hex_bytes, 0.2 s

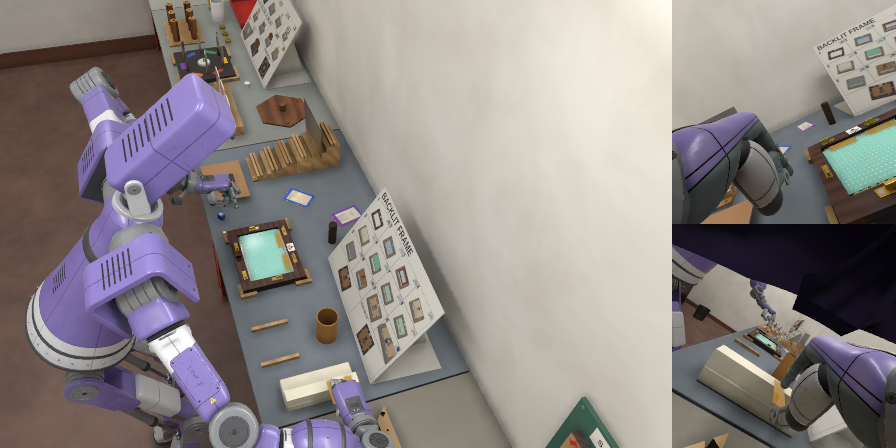R 60 1320 672, -16 85 50, -26 -53 81, 16, tips 15 25 124, 15 68 125, 6 44 74, -10 41 66. L -244 1301 1272, 46 89 -1, -83 43 -36, 0, tips 21 -44 80, 18 -48 125, 6 -43 74, -10 -41 66. Base. Camera 1388, 3 73 68, 100 -4 0

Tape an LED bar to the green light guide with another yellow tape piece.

7FF80A7E5800800800E857FF8218008017EB800800800800800800800800800800800800800FFF800800800800800800800800800800800800800800800
